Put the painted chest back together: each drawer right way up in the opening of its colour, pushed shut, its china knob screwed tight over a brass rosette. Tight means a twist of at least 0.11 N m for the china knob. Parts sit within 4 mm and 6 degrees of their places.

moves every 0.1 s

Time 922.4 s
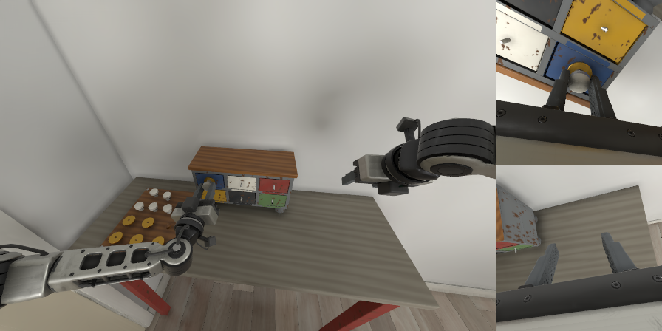C538 R574577326507583556599500489062e624515250 L472597344512500599404525511028e398579271

L500500500503500525500
L500500500505500547500e500492510
L500500500507500558500
L500500500507500560500
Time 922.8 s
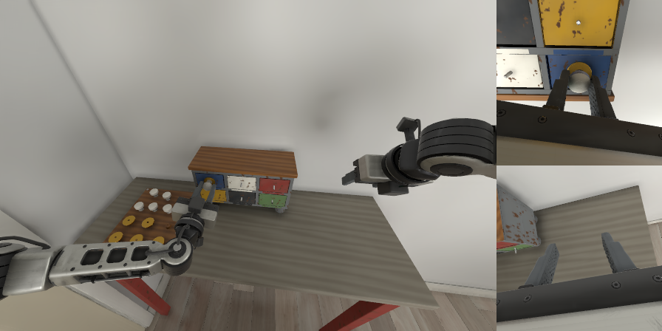C538 R574577326507583556599500489062e624515250 L472597344512500599406468511028e398576274

L500500500507500560500e501491511
L500500500507500560500
L500500501507500559500
L500500501507500559500e502491510
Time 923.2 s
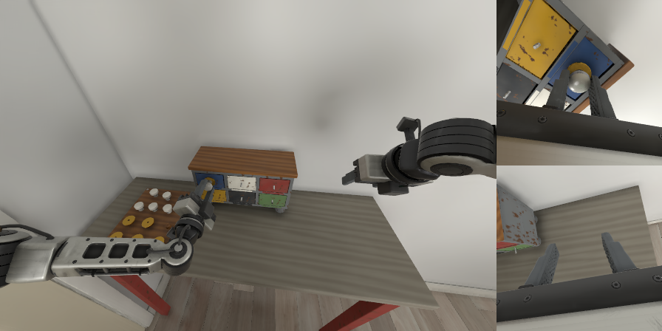C538 R574577326507583556599500489062e624515250 L472597344511500599465406504028e399573278

L500500501507500560500
L500500500507500560500
L500500500507500560500e502490511
L500500501507500560500
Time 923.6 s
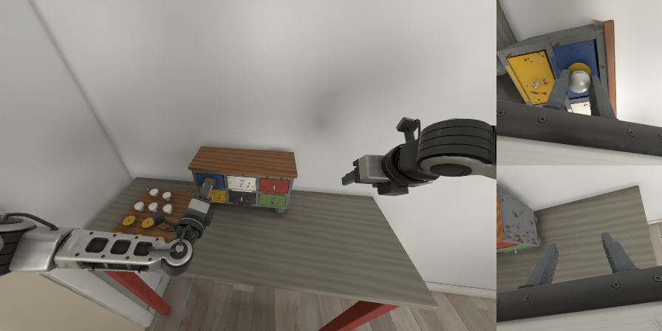C538 R574578326507583556599500489062e624515250 L472597344512499599551414494028e400569282

L500500501507500560500
L500500501507500560500e504491510
L500500501507500559500
L500500501507500559500e505489511
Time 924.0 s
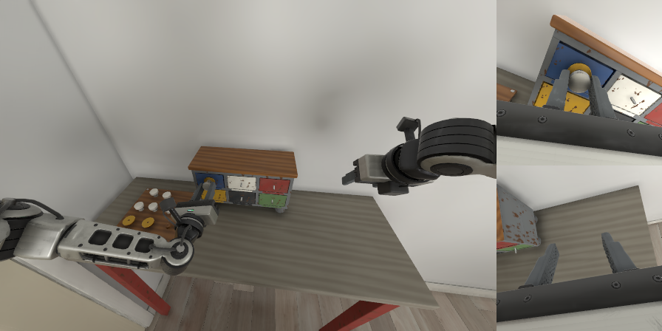C538 R574577326507583556599500489062e624515250 L472597345512499599596475488028e401565286

L500500501507499560500
L500500501507499560500
L500500500507500560500e506488512
L500500501507500560500
